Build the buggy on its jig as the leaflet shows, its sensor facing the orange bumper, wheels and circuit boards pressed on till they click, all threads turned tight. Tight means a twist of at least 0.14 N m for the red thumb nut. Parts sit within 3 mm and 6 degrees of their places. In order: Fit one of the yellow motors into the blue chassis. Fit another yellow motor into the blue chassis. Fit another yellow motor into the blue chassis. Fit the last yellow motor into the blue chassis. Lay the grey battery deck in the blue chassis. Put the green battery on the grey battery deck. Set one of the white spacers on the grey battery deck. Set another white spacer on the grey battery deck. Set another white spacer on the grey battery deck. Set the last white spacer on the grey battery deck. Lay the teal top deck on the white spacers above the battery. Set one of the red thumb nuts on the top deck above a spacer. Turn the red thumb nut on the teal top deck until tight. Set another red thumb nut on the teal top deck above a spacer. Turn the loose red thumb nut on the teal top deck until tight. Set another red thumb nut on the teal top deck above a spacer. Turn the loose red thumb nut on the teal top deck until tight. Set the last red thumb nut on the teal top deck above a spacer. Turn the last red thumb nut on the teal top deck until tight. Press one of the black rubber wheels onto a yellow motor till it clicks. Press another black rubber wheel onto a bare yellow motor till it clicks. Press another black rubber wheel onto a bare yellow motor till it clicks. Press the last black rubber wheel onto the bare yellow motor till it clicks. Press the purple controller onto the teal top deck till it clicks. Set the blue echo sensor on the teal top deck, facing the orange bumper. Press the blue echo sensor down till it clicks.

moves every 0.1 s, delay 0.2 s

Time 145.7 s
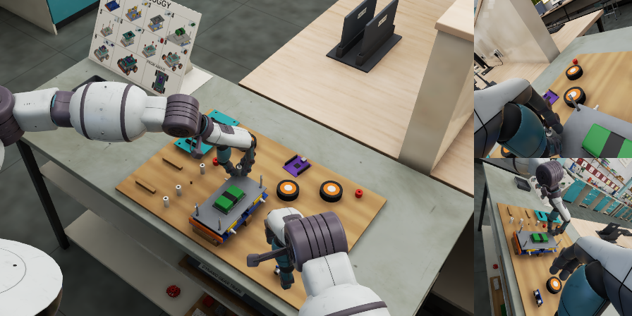C547 R517735396501600500488500599085t521506653i534610655m509611655e546720266 L496769487508600501407508463003t521454653i534429655m509433654e352719484

Lt500507500i500493499m500489500
Li499492499m500487500
Lt501504500i499495499m500492500
Li500499500m500499500
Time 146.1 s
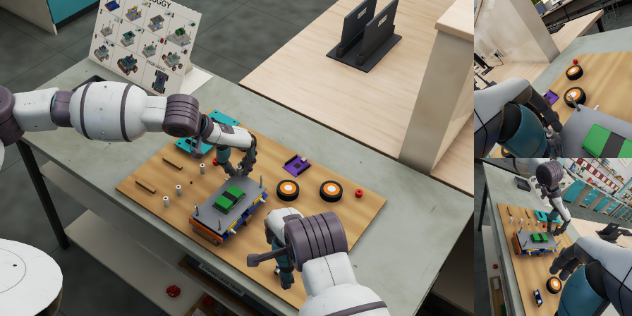C547 R517735396501600500488500599085t521506653i534610655m509611655e546720266 L496769487508600501407508463017t521460653i534423654m509423654e352719484

hold
Lt500501500
Li500501500
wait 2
L500496500
L500491500t500503500i500497500m500497500
L500482500
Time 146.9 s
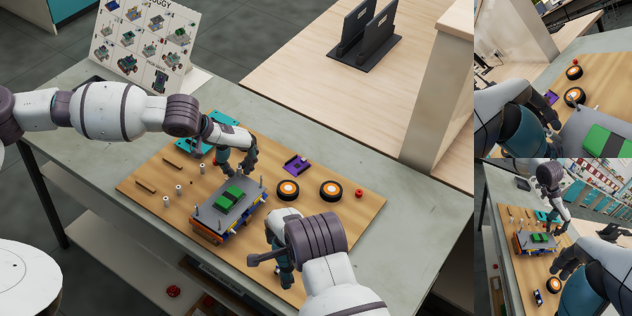C547 R517735396501600500488500599085t521506653i534610655m509611655e546720266 L496769487508600501407508463019t521462653i534422654m509422654e352719484

L498475500
L490473499500502501500e492486498
L480478497500504501500
L465486495501507501500
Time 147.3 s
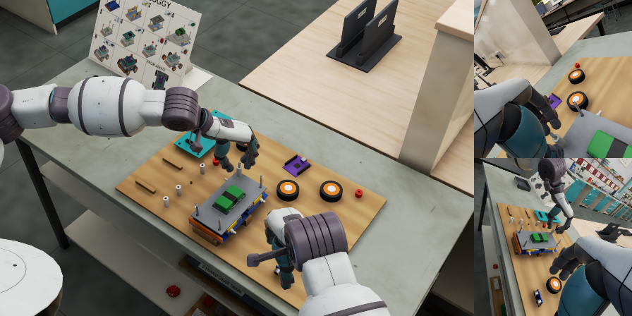C547 R517735396501600500488500599085t521506653i534610655m509611655e546719266 L495761487508600501407508463025t521465653i534419654m509419654e350715484

L451495494501510501500
L442501492500512501500e445507496
L439504492500512502500
L445509492500511502500
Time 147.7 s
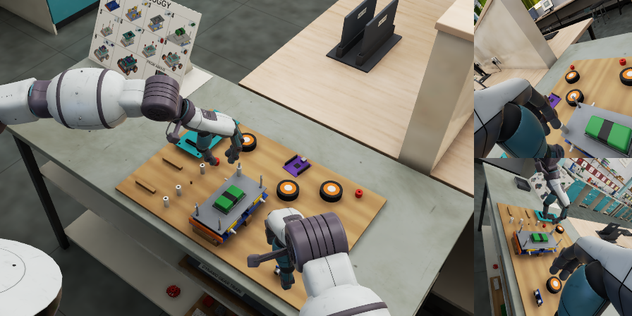C547 R517735396501600500488500599085t521506653i534610655m509611655e546719266 L482756485507600502404507472025t521465653i534419654m509419654e339715483

L456517493499509502500
L471526496499506502500
L484532498499503501500e484510496
L494532499499502501500e494510499
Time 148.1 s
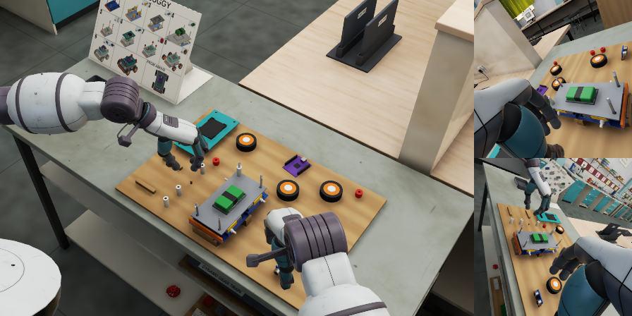C547 R517735396501600500488500599085t521506653i534610655m509611655e546719266 L458761482506600502401506489025t521465653i534419654m509419654e315721480

L498528500e497508500
L500522500e501509501
L500511500e499504500
L500506499
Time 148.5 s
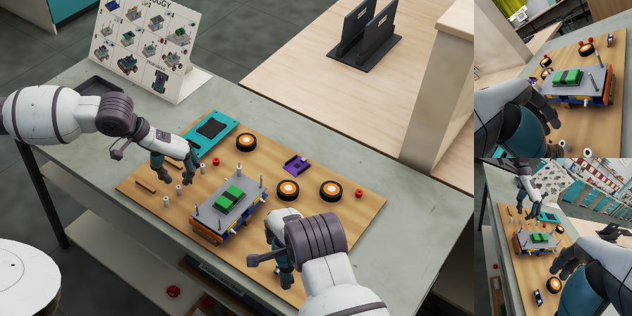C547 R517735396501600500488500599085t521506653i534610655m509611655e546719266 L456772481505600501401505491025t521465653i534419654m509419654e313724479

hold
hold
hold
L499506500
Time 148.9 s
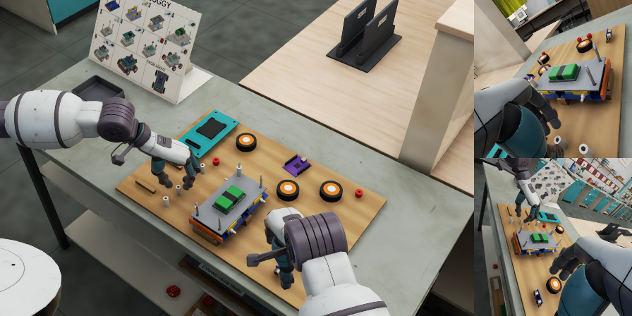C547 R517735396501600500488500599085t521506653i534610655m509611655e546719266 L456775481505600501401505491025t521465653i534419654m509419654e313725479

L499513499
L499516499
L500514499
L500509500
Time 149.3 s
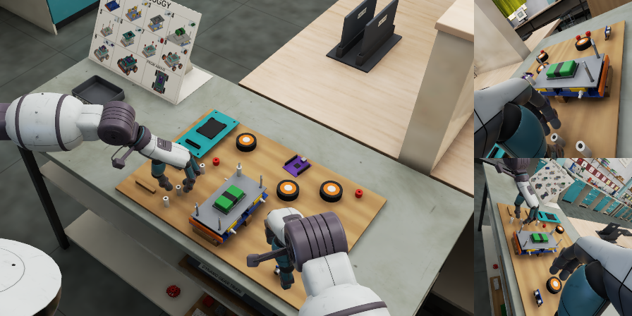C547 R517735396501600500488500599085t521506653i534610655m509611655e546719266 L455779481505600501401505491025t521465653i534419654m509419654e312726479

hold
hold
Lt500498500i500501500
Lt500495500i500504500m500504500
hold
